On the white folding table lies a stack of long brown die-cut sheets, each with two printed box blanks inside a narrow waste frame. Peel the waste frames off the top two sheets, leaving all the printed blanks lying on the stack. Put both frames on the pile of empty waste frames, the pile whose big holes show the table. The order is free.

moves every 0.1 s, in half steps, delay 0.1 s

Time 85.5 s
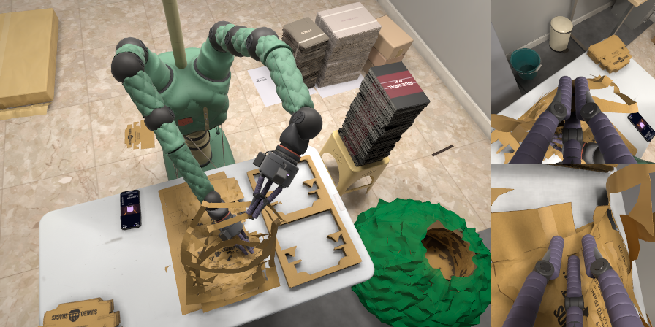C561 R515806326561552440537415463023e432724418 L510678318452549427420442514005e516662447

L445452507492506490500
L456460507491504492500
L468470506495504495500
L481482504
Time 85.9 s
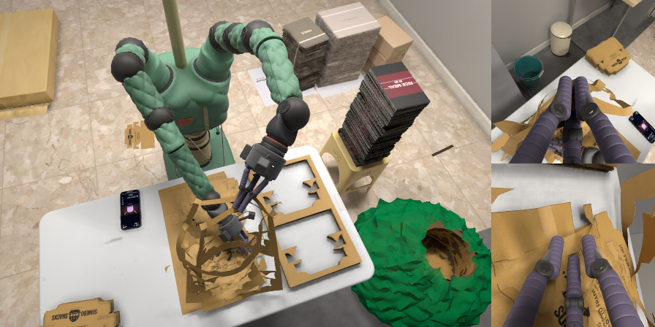C561 R515806326561552440537415463022e432724418 L502671318453548426417447519005e513659448

L489490504498502498500
hold
hold
hold
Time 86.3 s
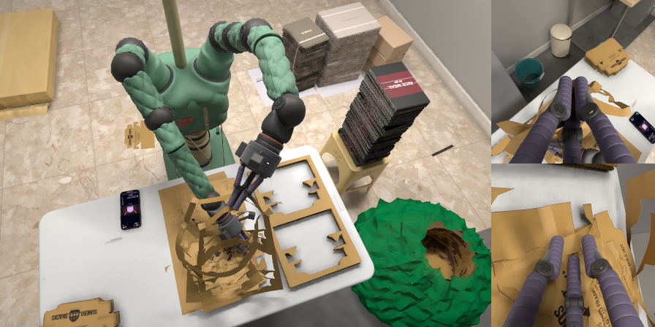C561 R515806326561552440537415463022e432724418 L501670319453547426417448520005e513658448

hold
hold
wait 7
L496500499
L495506497
